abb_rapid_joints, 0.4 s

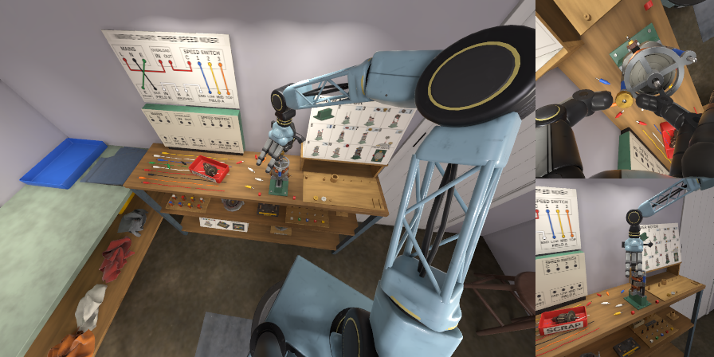R joints -16 39 44 95 -31 59 -98, 551 498 186, 0 0 -100, -98 21 0, 30, tips 0 -28 158, 30 124 157, 0 25 160, -30 122 160. Torso joints 531. Camera 14 242 807, 50 31 -81, 53 -85 0
MoveAbsJ [-15.9,38.6,43.5,95.2,-30.7,58.7,-98.1], vmax, fine, tool0;
g_MoveTo 30.4;
Set_thumb [0.0,-28.3,157.9];
Set_index [30.3,124.1,157.5];
Set_middle [0.0,25.4,160.0];
Set_ring [-30.3,121.5,159.9];
Set_torso [531.2];

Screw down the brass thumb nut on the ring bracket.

MoveAbsJ [-16.0,38.8,43.5,94.9,-30.5,59.0,-98.0], vmax, fine, tool0;
g_MoveTo 30.6;
Set_thumb [0.0,-28.2,157.9];
Set_index [30.3,124.2,157.7];
Set_middle [0.0,25.0,159.8];
Set_ring [-30.3,124.8,156.7];
